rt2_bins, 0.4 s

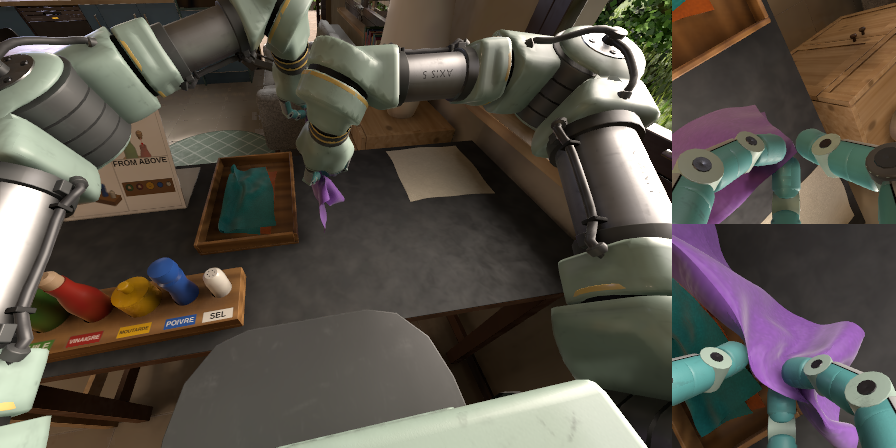R 517 -54 174, 50 6 -86, -82 -29 -50, 17, tips 0 -33 146, 8 3 146, -8 3 146. L 666 -43 236, 58 -12 -81, 82 7 57, 7, tips 0 17 147, 8 -3 146, -8 -3 146. Base. Head -10 48. Camera 104 -14 479, 65 -12 -75, -17 -98 0

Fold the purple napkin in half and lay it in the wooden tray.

0 113 129 126 129 134 126 251 128 128 128 128 128 128 128 128 128 107 131 138 130 127 128 255 128 128 128 128 128 128 128 128 128 128 128 128 128 128
